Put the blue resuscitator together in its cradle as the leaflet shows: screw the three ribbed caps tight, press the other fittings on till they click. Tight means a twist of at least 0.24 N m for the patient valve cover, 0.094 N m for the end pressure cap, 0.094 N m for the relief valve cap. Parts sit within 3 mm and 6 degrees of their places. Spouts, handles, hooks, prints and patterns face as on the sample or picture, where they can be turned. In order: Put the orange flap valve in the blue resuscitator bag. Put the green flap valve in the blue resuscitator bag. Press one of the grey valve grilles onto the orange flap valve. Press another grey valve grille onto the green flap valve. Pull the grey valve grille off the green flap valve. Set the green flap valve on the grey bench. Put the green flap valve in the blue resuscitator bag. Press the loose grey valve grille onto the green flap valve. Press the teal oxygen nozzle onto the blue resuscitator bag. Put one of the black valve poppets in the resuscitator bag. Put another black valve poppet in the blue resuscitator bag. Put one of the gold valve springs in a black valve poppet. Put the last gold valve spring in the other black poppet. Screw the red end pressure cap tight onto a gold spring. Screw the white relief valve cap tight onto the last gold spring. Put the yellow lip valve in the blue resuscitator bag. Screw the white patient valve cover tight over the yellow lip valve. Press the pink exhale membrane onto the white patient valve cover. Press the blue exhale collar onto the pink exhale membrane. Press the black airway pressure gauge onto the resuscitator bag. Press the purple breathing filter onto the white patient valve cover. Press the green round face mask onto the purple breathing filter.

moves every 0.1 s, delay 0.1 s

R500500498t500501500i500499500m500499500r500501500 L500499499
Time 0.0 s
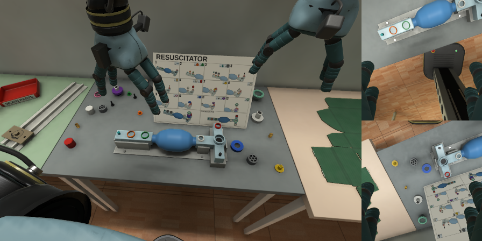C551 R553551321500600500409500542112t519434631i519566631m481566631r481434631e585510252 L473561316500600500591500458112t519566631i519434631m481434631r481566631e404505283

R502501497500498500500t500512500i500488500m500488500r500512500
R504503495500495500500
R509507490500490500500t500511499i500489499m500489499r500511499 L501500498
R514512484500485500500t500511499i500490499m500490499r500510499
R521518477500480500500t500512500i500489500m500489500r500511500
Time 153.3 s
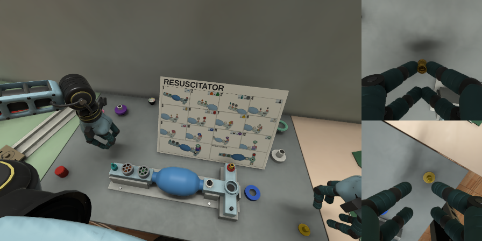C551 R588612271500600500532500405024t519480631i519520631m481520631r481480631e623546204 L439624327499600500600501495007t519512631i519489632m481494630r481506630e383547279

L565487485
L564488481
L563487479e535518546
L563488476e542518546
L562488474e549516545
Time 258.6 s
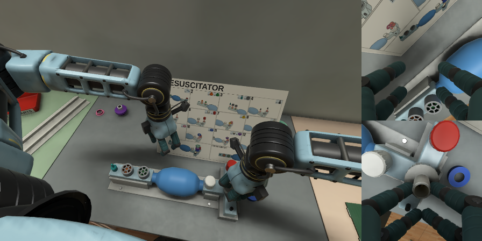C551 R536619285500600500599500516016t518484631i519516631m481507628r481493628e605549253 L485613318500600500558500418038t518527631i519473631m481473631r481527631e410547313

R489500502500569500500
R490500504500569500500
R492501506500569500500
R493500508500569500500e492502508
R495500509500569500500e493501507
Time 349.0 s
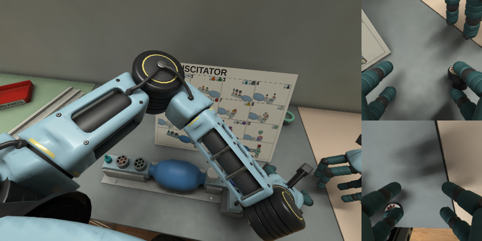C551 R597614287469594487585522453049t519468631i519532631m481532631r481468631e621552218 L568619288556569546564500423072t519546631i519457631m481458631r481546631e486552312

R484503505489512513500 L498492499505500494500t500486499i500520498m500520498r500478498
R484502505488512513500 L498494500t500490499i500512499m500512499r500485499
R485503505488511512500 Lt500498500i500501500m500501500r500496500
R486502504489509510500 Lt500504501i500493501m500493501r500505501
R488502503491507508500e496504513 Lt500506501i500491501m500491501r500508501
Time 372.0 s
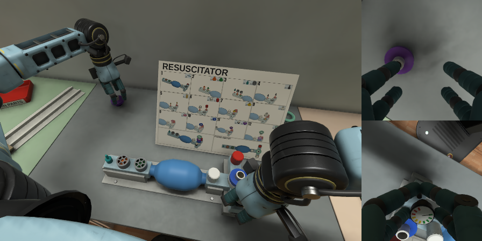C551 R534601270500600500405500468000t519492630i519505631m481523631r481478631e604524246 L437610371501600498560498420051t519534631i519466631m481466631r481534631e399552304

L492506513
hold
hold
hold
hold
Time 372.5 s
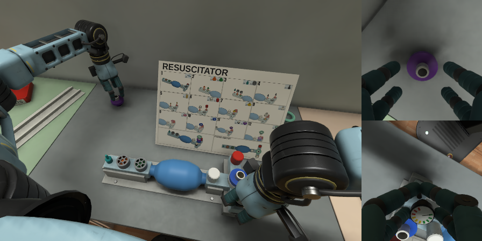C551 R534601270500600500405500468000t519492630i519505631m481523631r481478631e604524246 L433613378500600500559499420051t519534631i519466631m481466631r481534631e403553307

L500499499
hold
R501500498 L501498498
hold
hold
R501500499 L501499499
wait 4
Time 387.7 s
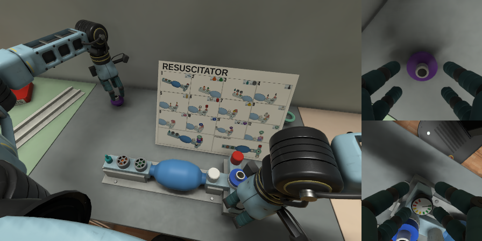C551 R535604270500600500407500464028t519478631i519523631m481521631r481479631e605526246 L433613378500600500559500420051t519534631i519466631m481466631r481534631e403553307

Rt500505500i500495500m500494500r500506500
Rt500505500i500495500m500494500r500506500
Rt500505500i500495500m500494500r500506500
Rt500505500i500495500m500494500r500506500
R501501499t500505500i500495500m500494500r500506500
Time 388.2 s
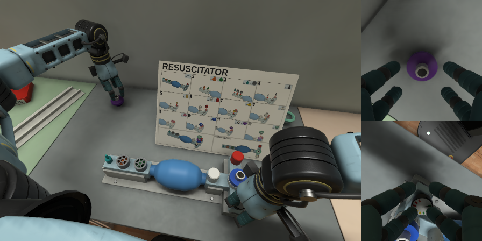C551 R535604270500600500407500464014t519486631i519516631m481513632r481488631e605526246 L433613378500600500559500420051t519534631i519466631m481466631r481534631e403553307

Rt500505500i500495500m500494500r500506500
Rt500505500i500495500m500495500r500505500
Rt500505500i500495500
R500502498i500495500m500497499
R500504498t500504498i500494497m500491496r500509496
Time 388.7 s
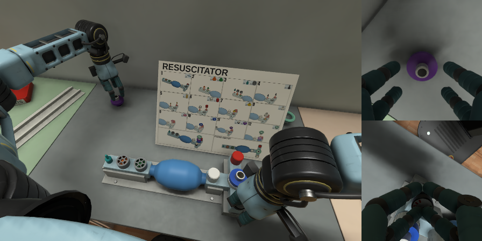C551 R536604271500600500407500464000t519494631i519509631m481507632r481493632e605527246 L433613378500600500559500420051t519534631i519466631m481466631r481534631e403553307

R500506498t500513492i500479488m500477487r500523487
R501507499t500509496i500486493m500484492r500516492
R501509499t500503499i500495498m500493497r500506497e497501503
R501511499t500502499i500496498m500494497 Le501497502
R501513499t500502499i500496498m500495498r500505498
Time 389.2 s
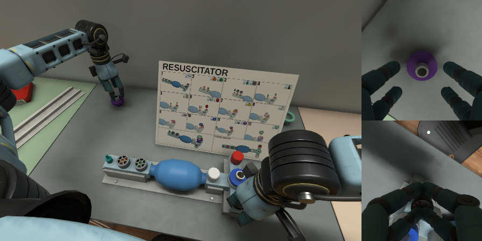C551 R536605271499600501407500464000t519495631i519507631m481505631r481495631e605527247 L433613378500600500559500420051t519534631i519466631m481466631r481534631e403553308

R501515499i500496498r500504498
Rt500502499m500496499
Rr500504499
Rm500497499r500504499
Rm500498500
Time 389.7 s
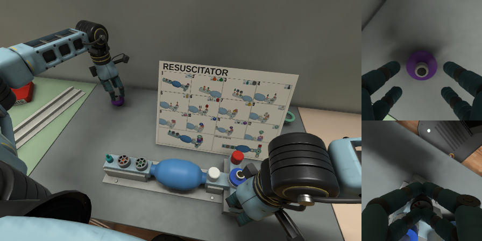C551 R536606271499600502407500464000t519495631i519507631m481505629r481494629e605527248 L433613378500600500559500420051t519534631i519466631m481466631r481534631e403552309

Rm500498500r500503500
R501511499t500502499
R501506499m500498500r500502500
R501500499m500499500
R501499499
R501499498r500501500
Ri500497498
hold
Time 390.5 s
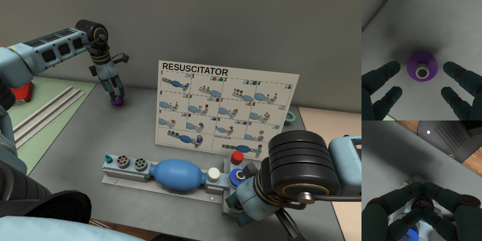C551 R536606271499600500407499464000t519494631i519507631m481507629r481494629e604526247 L433613378500600500559500420051t519534631i519466631m481466631r481534631e403552307

hold
hold
hold
L500501498500496500500
L500503498500491500500
L500509498500485500500
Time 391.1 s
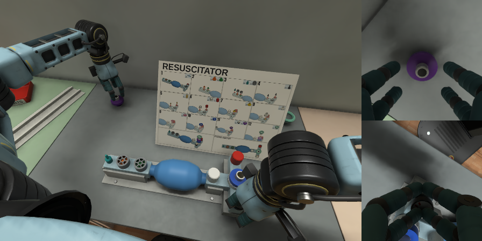C551 R536606270500600500407500464000t519495630i519508630m481507629r481493629e604526247 L433614378500600500561500421051t519534631i519466631m481466631r481534631e403552307

L500516498500483500500
L501522498500486500500
Rr500503499 L501524498
L501521499
L500515499t500495500i500505500m500505500r500495500
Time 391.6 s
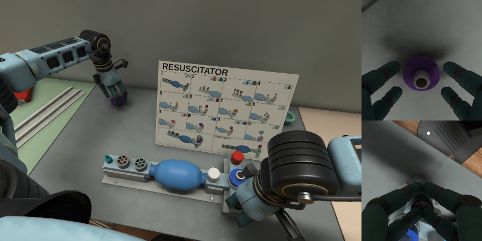C551 R536606270500600500407500464000t519495630i519508630m481507629r481493629e604526247 L433621377500600499575499433051t519534631i519466631m481466631r481534631e403554308

Rm500497499 L500508499
Lt500495500i500505500m500505500r500495500
Lt500495500i500505500m500505500r500495500
Lt500495500i500505500m500505500r500495500
Lt500495500i500505500m500505500r500495500
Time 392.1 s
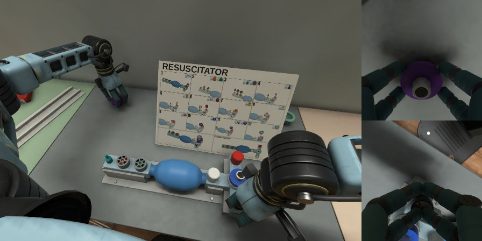C551 R536606270500600500407500464000t519495630i519508630m481507629r481493629e604526247 L433625378500600500575499433039t519527631i519472631m481472631r481528631e404555308

Lt500499500i500501500m500501500r500499500
Lt500487496i500520494m500520494r500481494
Lt500475490i500538482m500538482r500463483
Lt500467483i500548469m500548469r500453470
R501499499 L501498498i500547470m500547470
R501494499 L501492498t499470485i500546471m500546471r500454471
R502487499m500496499 L501486496
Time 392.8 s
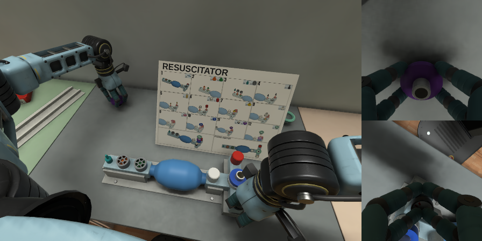C551 R536606270500600500407500464000t519495630i519508630m481507629r481493629e604526247 L433625377500600499575499433031t520522629i519476630m481475630r481524630e403555308

R508480500 L505479485
R517477502t500501500m500497500r500503500 L511476471
R533477505t500493500i500504500m500506501r500495501 L519476457
R547481507t500479501i500519501m500521502r500479502 L525477448
R558486508t500471501i500527501m500530501r500470501 L529479444
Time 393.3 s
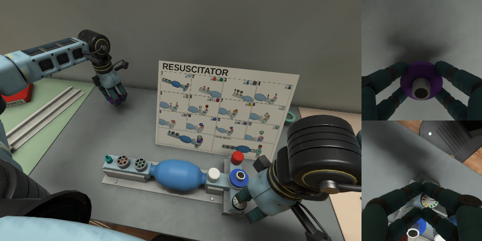C551 R541598271499600500407499464000t519493631i519508630m481507630r481492630e609525240 L436617370500600500575500433031t520522629i519476631m481475630r481524630e398553303

R562490509t500477500i500524500m500526500r500474500 L532480443
R564493509t500488499m500515499r500485499 L534482444
R564495510m500506499r500495499 L536483445
R564499510i500502500m500501500e512514464 L539484446
R563502510 L541484448
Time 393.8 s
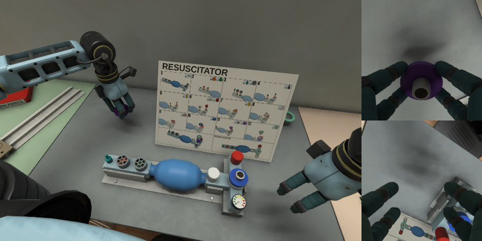C551 R566594276498600500407498464056t519464631i519536631m481537631r481463631e619532221 L449609347500600501575501433030t520522629i519476631m481475630r481524630e392552296

R559506509t500501500m500499500r500501500 L544485449
R553509508i500499500 L545485451
R538513505e502508491 L547485452e520494523
R523513503m500499500e502506495 L548485454
R510510501r500501500 L549486456
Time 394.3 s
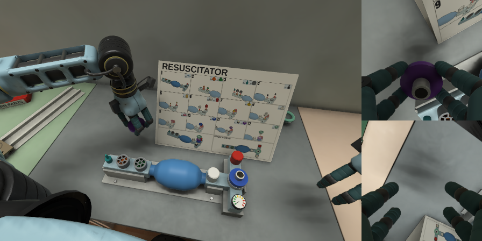C551 R589596280498600499407498464055t519464631i519536631m481537631r481464631e622537211 L467603326500600501575500433030t520522629i519476631m481475630r481524630e395551301

Rm500499500 L551487457
L553487459
L555487460
L556488463
R500499499 L557488465e567488526
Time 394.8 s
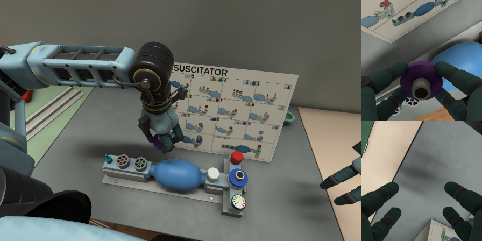C551 R591599280499600500407499464055t519465631i519536631m481536631r481464631e622538210 L489597309500600500575501433030t520522629i519476631m481475630r481524630e413547315

L558489467
L560490468
L561492471t498471486i501546470m501546470r501455471
L562493474
L559496478i501546470m501546470r501455471
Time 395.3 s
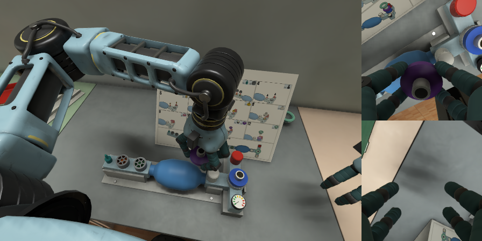C551 R591599280499600500407499464055t519465631i519536631m481536631r481464631e622538210 L513593296499600500575501433031t520522629i519476630m481475630r481524630e443542324

L554499481i501546470m501546470r501455471
L541503487i501546470m501546470r501455471
L527505492i501546470m501546470r501455471
L514505496i501546470m501546470r501455471
Li501546470m501546470r501455471
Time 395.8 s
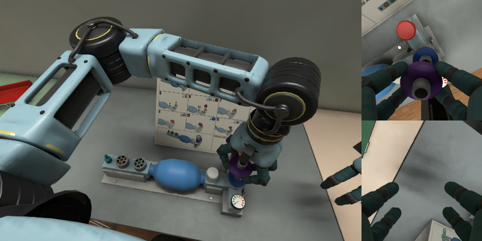C551 R591599280499600500407499464055t519465631i519536631m481536631r481464631e621538210 L534592289499600500575500433031t519523629i519476630m481475630r481524630e464541321

Li501546470m501546470r501455471
Li501546470m501546470r501455471
Li501546470m501546470r501455471
Li501546470m501546470r501455471
Li501546470m501546470r501455471
R498499500 L498499500i501546470m501546470r501455471
R497499500 L497500500i502546470m502546470r502455471
Li502546470m502546470r502455471
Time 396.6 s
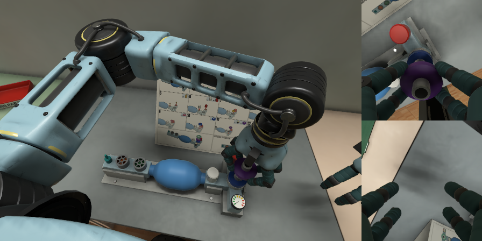C551 R591599280499600500407499464055t519465631i519536631m481536631r481464631e621538210 L535593289500600500575500433031t519523629i519476630m481475630r481524630e466542321

R498499500 L498500500i502546470m502546470r502455471
Li502546470m502546470r502455471
Li502546470m502546470r502455471
Li502546470m502546470r502455471
L499502500i502546470m502546470r502455471
L498507500t499471487i502546470m502546470r502455471
L498512500i502546470m502546470r502455471
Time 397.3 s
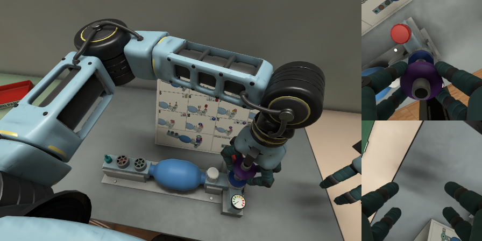C551 R591599280499600500407499464055t519465631i519536631m481536631r481464631e621538210 L535593289500600500575500433031t519523629i519476630m481475630r481524630e466542321

L498513500i502546470m502546470r502455471
L499511500t498471487i502546470m502546470r502455471
L499510500i502546470m502546470r502455471
L499509499i502546470m502546470r502455471
L498509499i502546470m502546470r502455471
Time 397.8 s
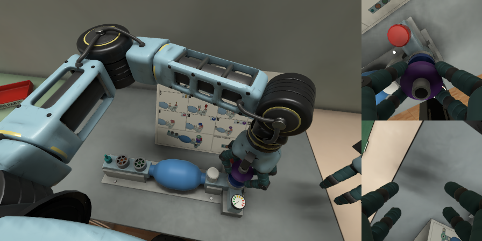C551 R591599280499600500407499464055t519465631i519536631m481536631r481464631e621538210 L535598289500600499575500433031t519523630i519476630m481475630r481524630e466544321

L498509499i502546470m502546470r502455471
L499509500i502546470m502546470r502455471
L499510500i502546470m502546470r502455471
L499513500i502546470m502546470r502455471
L499514500t499470485i500546471m500546471
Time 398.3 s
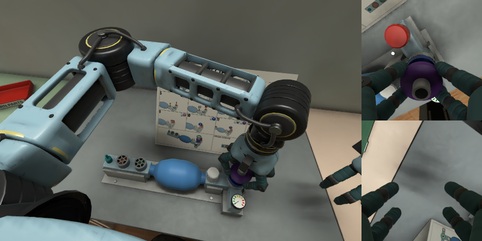C551 R591599281499600500407499464055t519465631i519536631m481536631r481464631e622538211 L535601289500600500575500433031t519523630i519476630m481476630r481524630e466545322

hold
hold
L499509500
L499505500t499477490i500537481m500537481r500464481
L499504500t500492498i500514496m500514496r500486496
L499502500t500501500i500499500m500499500r500501500
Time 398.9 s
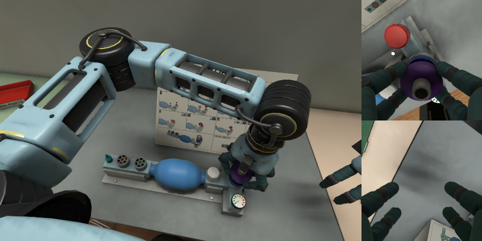C551 R591599281499600500407499464055t519465631i519536631m481536631r481464631e622538211 L535601290500600500575500433031t520523629i519476630m481475630r481524630e466545322

L499501500t500503500i500497500m500497500r500503500
L499500500t500504500i500496500m500496500r500504500
Lt499507501i500494501m500494501r500506501
L498499499t499508502i500493501m500494501r500507501
Lt499505502i500496501m500496501r500505501
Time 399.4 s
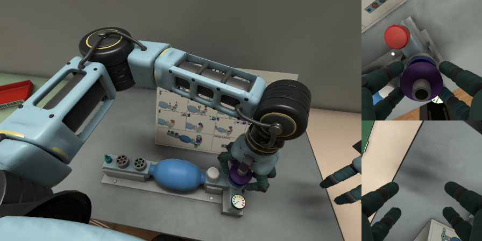C551 R591598281499600500407499464055t519465631i519536631m481536631r481464631e621538211 L535601289500600499575500433044t519530630i519470631m481469631r481530631e466545321

Lt499501500m500499500r500502500
hold
L499499500
L499494500
L499486500
L499473499
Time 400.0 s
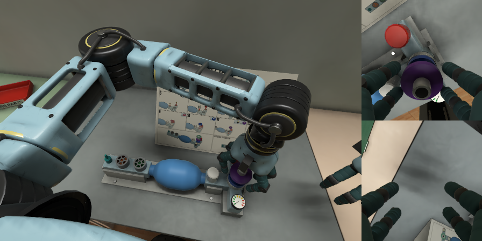C551 R591598280499600500407499464055t519465631i519536631m481536631r481464631e621538210 L535600289500600500575500433049t518532631i519467631m481468631r481533631e465545321

L497464500e498481498
L490461505
L480463511
L467467519
L457470525
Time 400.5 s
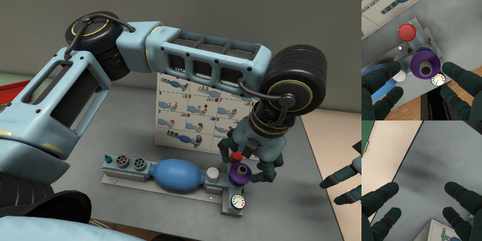C551 R591599280499600500407499464055t519465631i519536631m481536631r481464631e621538211 L532587291500600500575499433049t518532631i519467631m481468631r481533631e462538321

L451474529
L448477531
L447481532
L447485532
L450492529
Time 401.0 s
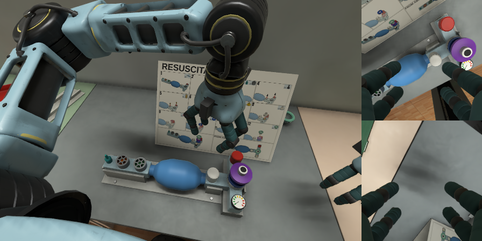C551 R591599280499600500407499464055t519465631i519536631m481536631r481464631e621538210 L513576302501600500575499433049t518532631i519467631m481468631r481533631e441537322

L455498525
L468504518
L480508511
L491508505
hold
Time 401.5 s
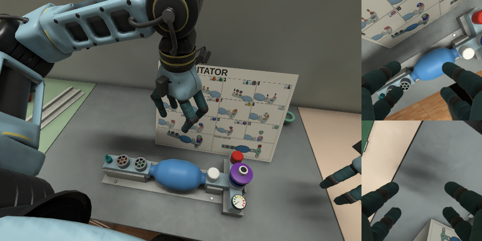C551 R591598280499600500407499464055t519465631i519536631m481536631r481464631e622538210 L497575312501600499575499433049t518532631i519467631m481467631r481533631e424540319

hold
hold
hold
B504501500
B514503499
B528507499
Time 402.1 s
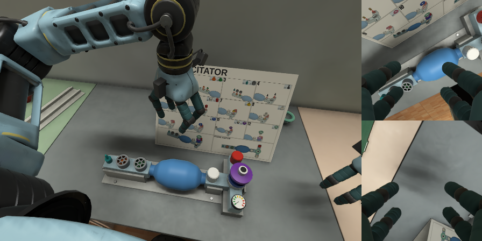C551 R591598281499600500407499464055t519465631i519536631m481536631r481464631e622538211 L496576313500600500575500433049t518532631i519467631m481467631r481533631e423541319

B539509498
B541510498
B535508498
B521505499
hold
